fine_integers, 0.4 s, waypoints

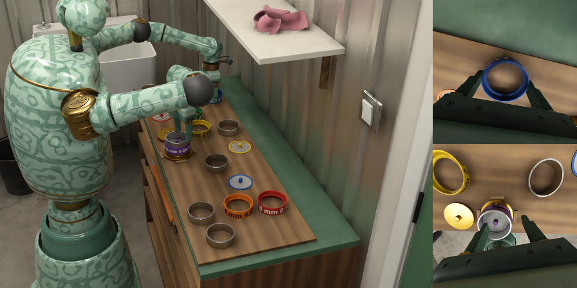R 403 -21 108, 0 0 -100, 27 -96 1, 69. L 611 358 35, -1 1 -100, 1 -100 -1, 88. Base. Camera 76 -1545 1076, 23 80 -55, 96 -28 0
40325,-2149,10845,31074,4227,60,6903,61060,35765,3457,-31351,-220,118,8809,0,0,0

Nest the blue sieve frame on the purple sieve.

46398,-10642,10425,31071,4206,144,3079,59563,33213,7451,-31349,-259,140,7834,-4,-11,-3
